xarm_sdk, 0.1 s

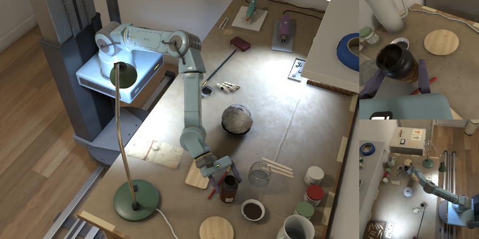R 736 -395 67, 75 -51 -41, -56 -83 0, 72. Base. Camera 908 -967 1100, -31 57 -76, 89 46 -2
arm.set_servo_cartesian([736.1, -395.2, 67.3, -179.9, -65.8, -34.4])
arm.set_gripper_position(845)
base.move(0.0, 0.0, 0.0)

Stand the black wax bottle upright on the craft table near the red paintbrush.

arm.set_servo_cartesian([709.8, -377.3, 88.3, -179.8, -65.8, -34.5])
base.move(0.0, 0.1, 0.0)
